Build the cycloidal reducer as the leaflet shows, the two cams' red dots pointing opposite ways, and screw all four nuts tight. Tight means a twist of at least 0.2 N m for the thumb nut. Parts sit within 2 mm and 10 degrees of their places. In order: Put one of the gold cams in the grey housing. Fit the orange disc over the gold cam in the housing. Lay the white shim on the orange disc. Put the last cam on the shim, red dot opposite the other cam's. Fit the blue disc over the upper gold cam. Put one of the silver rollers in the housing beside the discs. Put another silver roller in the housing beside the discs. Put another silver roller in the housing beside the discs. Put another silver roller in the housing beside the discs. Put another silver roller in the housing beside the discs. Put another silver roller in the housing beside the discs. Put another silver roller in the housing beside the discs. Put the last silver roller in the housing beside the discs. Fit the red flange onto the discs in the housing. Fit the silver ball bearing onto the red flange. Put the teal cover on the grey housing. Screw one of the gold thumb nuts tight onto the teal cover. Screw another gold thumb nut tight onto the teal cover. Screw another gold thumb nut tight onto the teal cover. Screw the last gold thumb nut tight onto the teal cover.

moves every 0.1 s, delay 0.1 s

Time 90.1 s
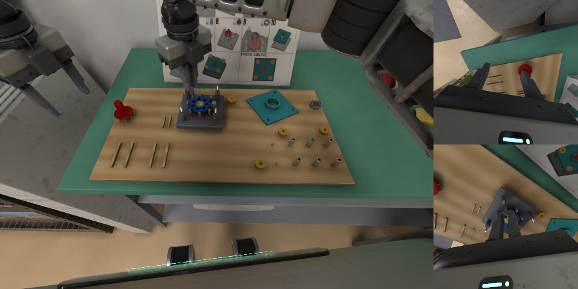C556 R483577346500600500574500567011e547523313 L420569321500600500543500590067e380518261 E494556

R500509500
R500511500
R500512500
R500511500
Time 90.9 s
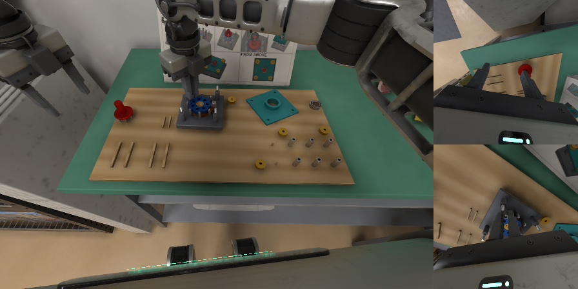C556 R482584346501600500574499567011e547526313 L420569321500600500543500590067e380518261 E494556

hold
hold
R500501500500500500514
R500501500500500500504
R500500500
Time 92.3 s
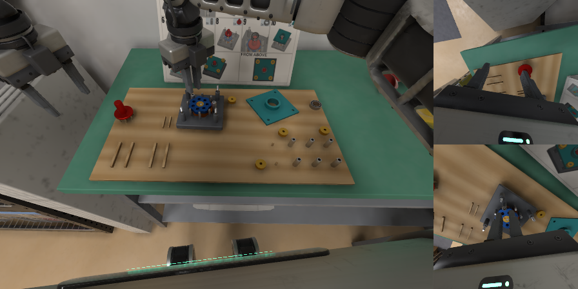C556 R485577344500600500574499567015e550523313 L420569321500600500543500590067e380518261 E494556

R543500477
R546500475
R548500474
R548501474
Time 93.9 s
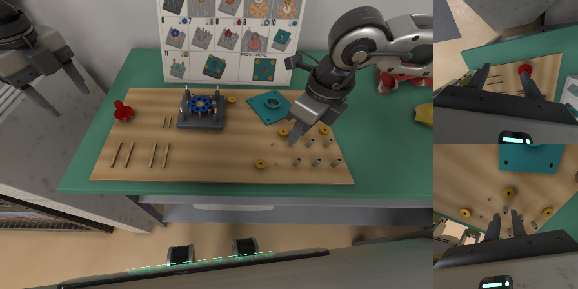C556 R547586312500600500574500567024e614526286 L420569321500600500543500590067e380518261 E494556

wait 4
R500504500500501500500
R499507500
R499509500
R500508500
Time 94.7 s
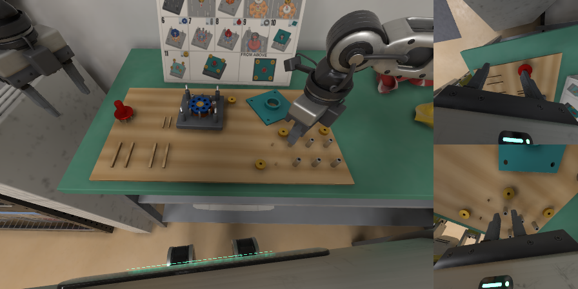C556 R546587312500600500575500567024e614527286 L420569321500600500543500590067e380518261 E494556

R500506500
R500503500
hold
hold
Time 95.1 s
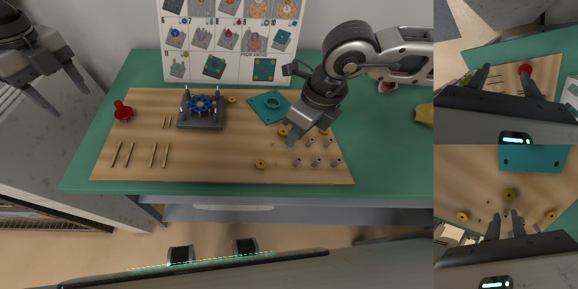C556 R546589312500600500575500567024e613528286 L420569321500600500543500590067e380518261 E494556

R500500500500500500476
hold
hold
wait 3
R500496500
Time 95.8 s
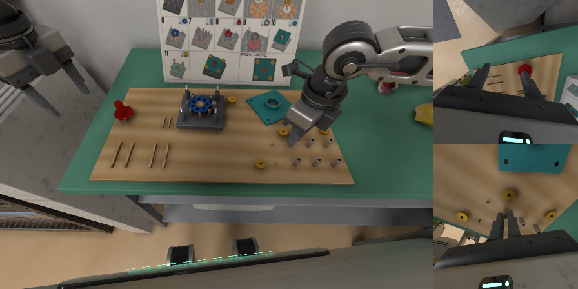C556 R546590312500600500575500566011e613528286 L420569321500600500543500590067e380518261 E494556

R500491500
R499483500
R496477501
R485473505
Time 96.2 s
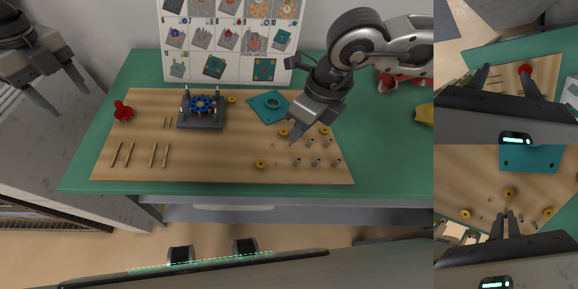C556 R546586312500600500575500566011e613527286 L420569321500600500543500590067e380518261 E494556

R474472509e479486523
R462473513e468484531
R453476515e460485534
R449484516e454489533
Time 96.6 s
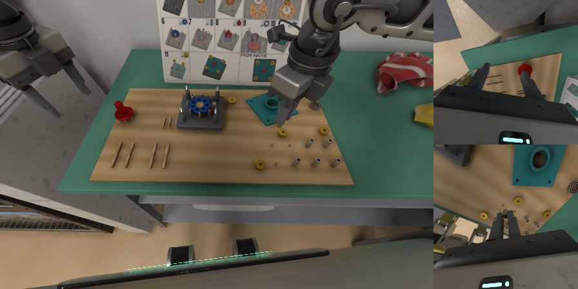C556 R533573316500600500575500566011e605522295 L420569321499600500543500590067e380518261 E494556

R448491517e452492529
R449497517
R449499517501499501500
R449501517
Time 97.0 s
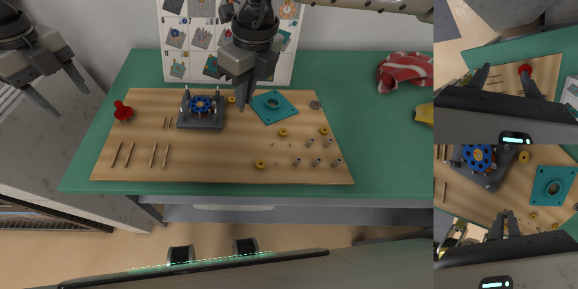C556 R511569323501600499575500567011e584518307 L420569321499600500543500590067e380518261 E494556

R450502517
R458508514500499500500
R468515511
R481519507
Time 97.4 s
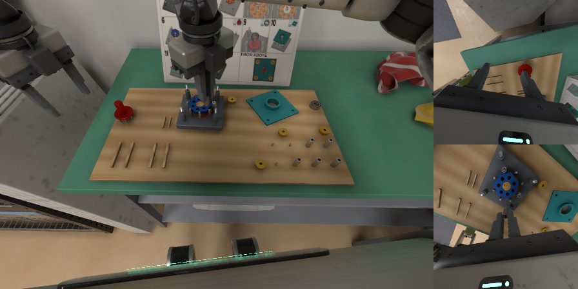C556 R494570328501600499574500567011e564518313 L420569321499600500543500590067e380518261 E494556

R492518504
R498511501
hold
hold
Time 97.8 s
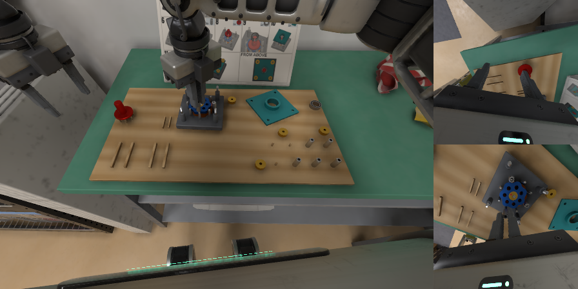C556 R488577330500600500574500568011e558522313 L420569321500600500543500590067e380518261 E494556

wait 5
R501501501500501500500
R501502501
R501505501
R500507500
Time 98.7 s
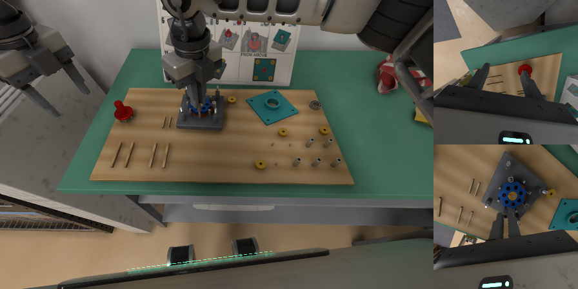C556 R488578330500600500574500567011e558522314 L420569321500600500543500590067e380518261 E494556

R500509500
R500511500
R500514500
R500512500
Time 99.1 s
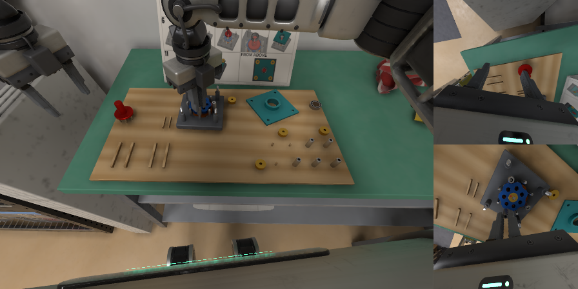C556 R488581330500600500574500567011e558524314 L420569321500600500543500590067e380518261 E494556

R500509500
R501506500
hold
R501501501
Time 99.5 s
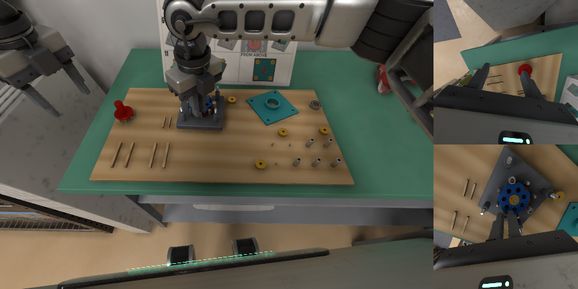C556 R488585330500600500574500567011e558526314 L420569321500600500543500590067e380518261 E494556

hold
hold
R500501501500500500515
R500501501500500500504
R500501500
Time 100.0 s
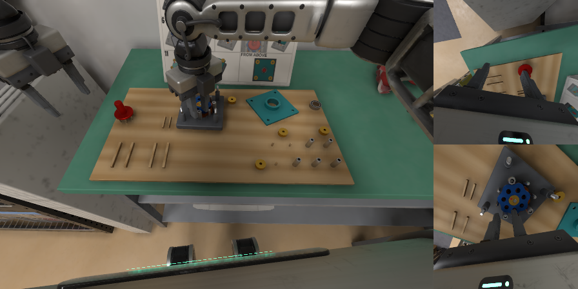C556 R489585330500600500574500567024e558526314 L420569321500600500543500590067e380518261 E494556

hold
hold
hold
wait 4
R500492499
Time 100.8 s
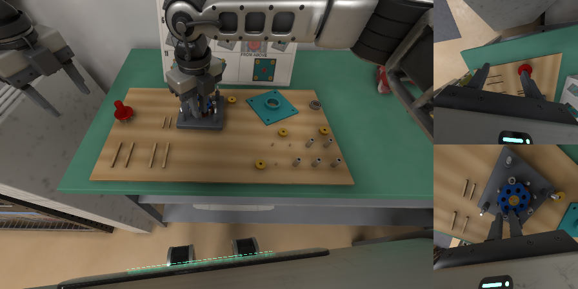C556 R489586330500600500574500567015e558526314 L420569321500600500543500590067e380518261 E494556

R501483499
R505475497501501500500
R511473494500503500500
R522481488500505500500
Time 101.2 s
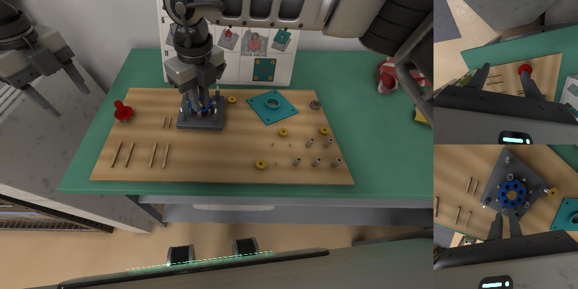C556 R489579330500600500574500567015e560523314 L420569321500600500543500590067e380518261 E494556

R532492482500506500509e535491494
R539501478500507500500
R542506476499508500500
R544510475499509500500
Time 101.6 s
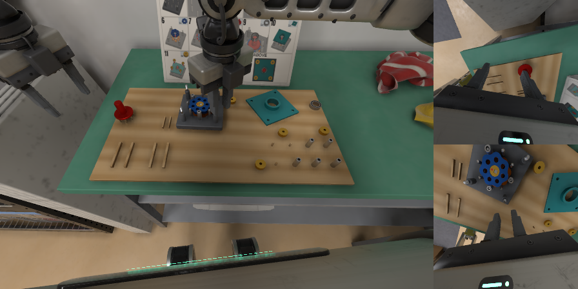C556 R504575322500600501581500559024e573519311 L420569321500600500543500590067e380518261 E494556

R544511475499509500500
R544512475499508499500
R543512475500508499500
R543512475500509500500
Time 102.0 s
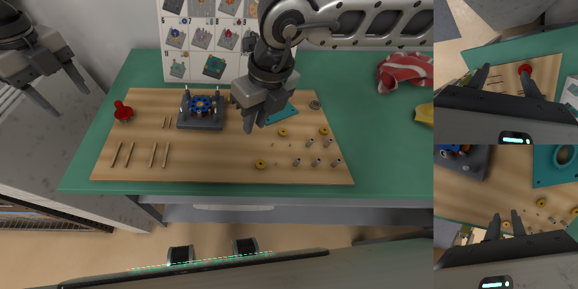C556 R523579311500600500587500548024e592522304 L420569321500600500543500590067e380518261 E494556

R543511476499509500500
R541511477499508499500
R536510479500507499500
R526507485500505500500
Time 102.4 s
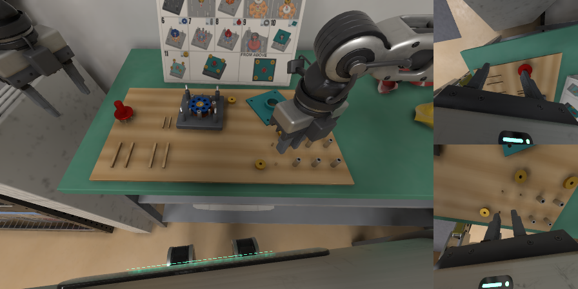C556 R540584301500600500593500537024e610525290 L420569321500600500543500590067e380518261 E494556

R516504491499503500500
R508502496
hold
hold
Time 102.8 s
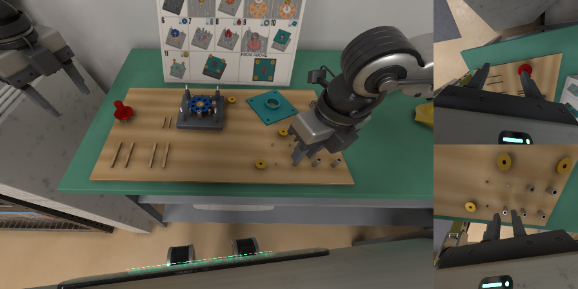C556 R547586298500600500594500534024e617526282 L420569321500600500543500590067e380518261 E494556

hold
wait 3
R499504500500501500500
R498507501
R498508501
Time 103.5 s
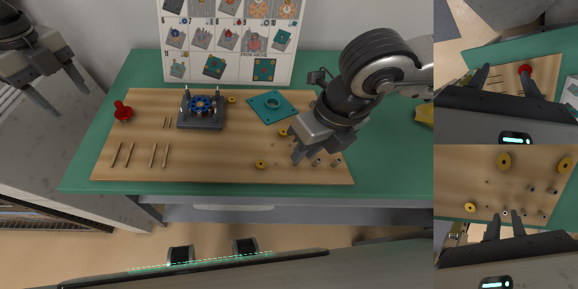C556 R546587298500600500594500533024e617527282 L420569321500600500543500590067e380518261 E494556

R499507500
R500506500e500499501
R500504500
R500502500
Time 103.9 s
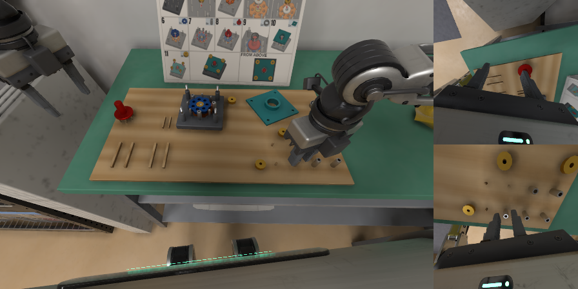C556 R546590298500600500594500533024e616527283 L420569321500600500543500590067e380518261 E494556

hold
hold
R500500500500500500476
hold
hold
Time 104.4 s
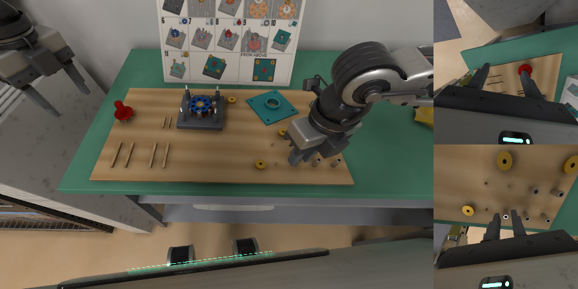C556 R546590298500600500594500533011e616527283 L420569321500600500543500590067e380518261 E494556

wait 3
R500495500
R500489500
R499480501
R496472503
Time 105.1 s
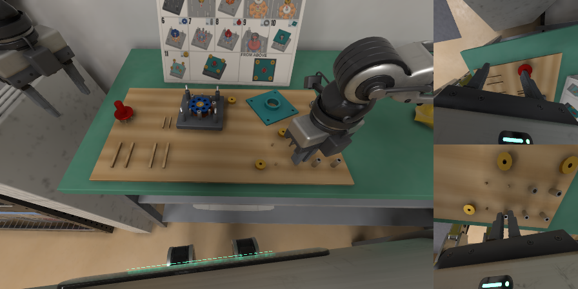C556 R546589298500600500594500533010e616527282 L420569321500600500543500590067e380518261 E494556

R487468508500501500500
R477468514
R466474521500502500500
R459481526500502500500e461483536
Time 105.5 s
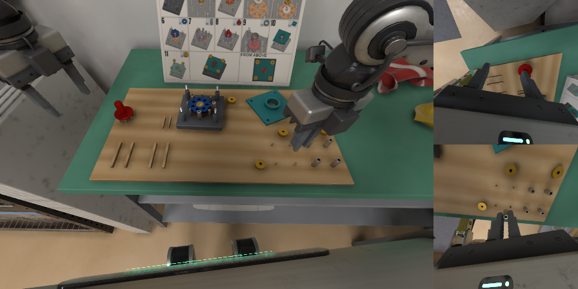C556 R540576302500600500595500531010e611522288 L420569322499600500544500590067e379518263 E494556

R455490529500502500500
R454496529500502500500
R454500529501503500500
R455500530501503501500
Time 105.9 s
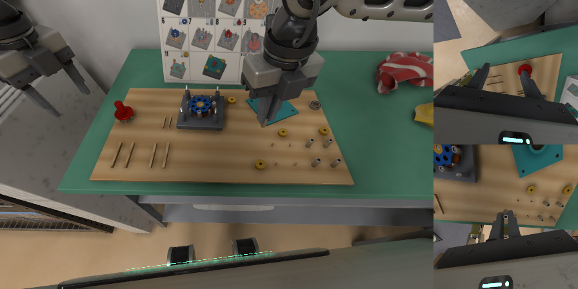C556 R522570313501600499596500529010e593517303 L420569321499600500543500590067e380518261 E494556

R455501530
R454501530500502501500
R454504529501502500500
R455508529501502500500
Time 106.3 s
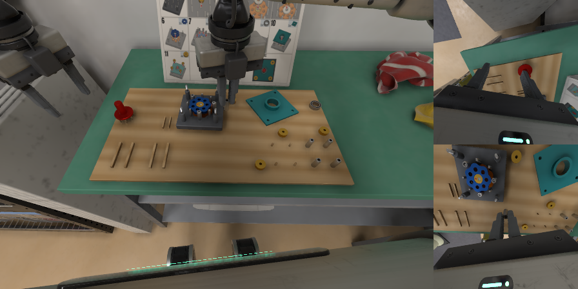C556 R503570325500600499597500525010e573517311 L420569321499600500543500590067e380518261 E494556

R458514528501502501500
R462518526501502501500
R472516519
R483511512501501500500
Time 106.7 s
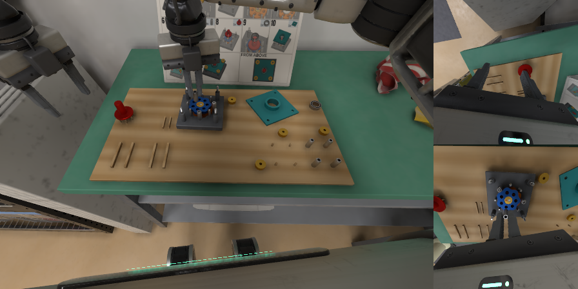C556 R486574335500600499597500523010e553520313 L420569321499600500543500590067e380518261 E494556

R493506506
hold
hold
hold
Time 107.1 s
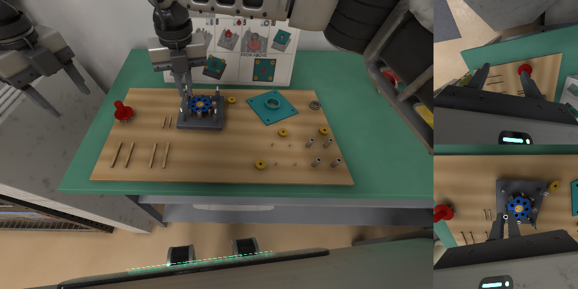C556 R480577339500600500598500522010e547522313 L420569321500600500543500590067e380518261 E494556

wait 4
R500501501
R500502501
R500505501
R500507500
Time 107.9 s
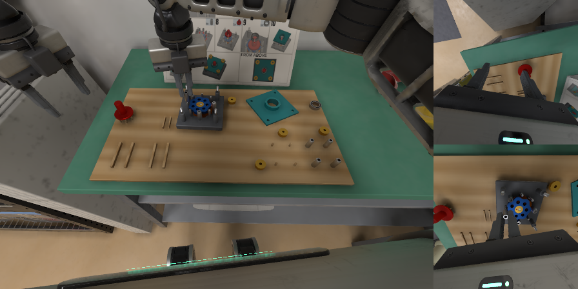C556 R480578340500600500598500522010e547522313 L420569321500600500543500590067e380518261 E494556

R500509500
R500511500
R500513500
R500512500
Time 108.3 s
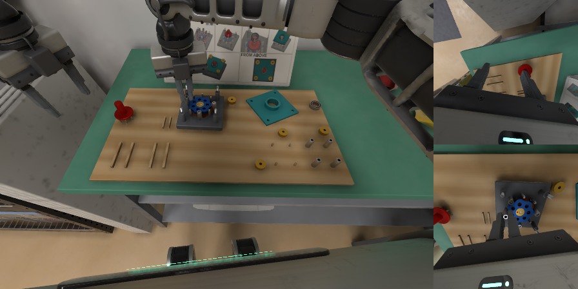C556 R480582340500600500598500522010e547524313 L420569321500600500543500590067e380518261 E494556

R500509500
R500506500
hold
hold
